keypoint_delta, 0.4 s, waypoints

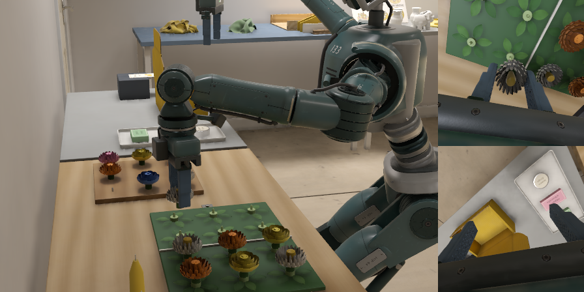R -21 258 1742, 0 100 0, -23 0 -97, 110. L -73 433 986, 1 100 -1, 36 -1 -93, 41. Base. Camera 529, 0 32 95, 100 0 0

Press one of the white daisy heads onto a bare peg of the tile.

R500500500 L499547501498499505502499496 B500500500
